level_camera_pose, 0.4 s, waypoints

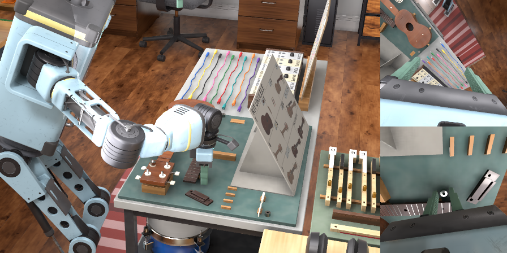R 54 1051 1535, 0 100 0, -7 0 -100, 26. L -52 668 2068, 0 100 0, -39 0 92, 110. Base. Camera 1878, 1 49 87, 100 -1 0
R514763634500600500493500400026 L487667767500600500461500592110 B500500500

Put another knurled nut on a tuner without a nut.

R514763634500600500492500400000
